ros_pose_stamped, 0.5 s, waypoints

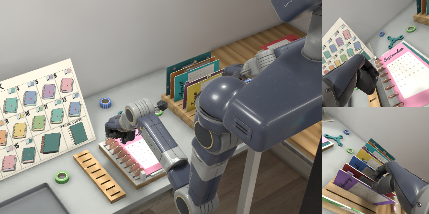R 508 -249 953, 10 0 -99, 99 -1 10, 4, tips 15 37 124, 24 57 126, 6 56 125, -10 40 66, -22 39 59. L 537 176 907, 0 0 -100, -100 1 0, 0, tips 21 -44 80, 17 -48 125, 6 -44 75, -10 -40 66, -22 -38 60. Base. Camera -526 851 2049, 62 -48 -62, -59 -81 3
right_pose: {position: {x: 0.5075, y: -0.2495, z: 0.9529}, orientation: {x: 0.708, y: 0.704, z: 0.036, w: 0.036}}
right_gripper: {position: 0.0043}
right_thumb: {thumb_x: 0.0152, thumb_y: 0.0371, thumb_z: 0.1242}
right_index: {index_x: 0.0242, index_y: 0.0567, index_z: 0.1257}
right_middle: {middle_x: 0.0059, middle_y: 0.0562, middle_z: 0.1253}
right_ring: {ring_x: -0.0099, ring_y: 0.0400, ring_z: 0.0659}
right_little: {little_x: -0.0216, little_y: 0.0395, little_z: 0.0595}
left_pose: {position: {x: 0.5368, y: 0.1761, z: 0.9071}, orientation: {x: -0.703, y: 0.711, z: 0.000, w: 0.000}}
left_gripper: {position: 0.0000}
left_thumb: {thumb_x: 0.0209, thumb_y: -0.0440, thumb_z: 0.0802}
left_index: {index_x: 0.0175, index_y: -0.0481, index_z: 0.1247}
left_middle: {middle_x: 0.0061, middle_y: -0.0438, middle_z: 0.0745}
left_ring: {ring_x: -0.0101, ring_y: -0.0404, ring_z: 0.0663}
left_little: {little_x: -0.0222, little_y: -0.0385, little_z: 0.0599}
base: {forward: 0.0000, left: 0.0000, turn_left: 0.000}

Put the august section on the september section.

right_pose: {position: {x: 0.5075, y: -0.2490, z: 0.9483}, orientation: {x: 0.708, y: 0.704, z: 0.037, w: 0.036}}
right_gripper: {position: 0.0028}
right_thumb: {thumb_x: 0.0153, thumb_y: 0.0386, thumb_z: 0.1242}
right_index: {index_x: 0.0242, index_y: 0.0542, index_z: 0.1257}
right_middle: {middle_x: 0.0059, middle_y: 0.0542, middle_z: 0.1252}
right_ring: {ring_x: -0.0099, ring_y: 0.0400, ring_z: 0.0658}
right_little: {little_x: -0.0214, little_y: 0.0396, little_z: 0.0588}
left_pose: {position: {x: 0.5370, y: 0.1762, z: 0.9067}, orientation: {x: -0.703, y: 0.711, z: 0.000, w: 0.000}}
left_thumb: {thumb_x: 0.0209, thumb_y: -0.0441, thumb_z: 0.0799}
left_index: {index_x: 0.0168, index_y: -0.0488, index_z: 0.1249}
left_middle: {middle_x: 0.0061, middle_y: -0.0436, middle_z: 0.0748}
left_ring: {ring_x: -0.0103, ring_y: -0.0407, ring_z: 0.0664}
left_little: {little_x: -0.0218, little_y: -0.0393, little_z: 0.0597}
base: {forward: 0.0001, left: 0.0001, turn_left: 0.000}
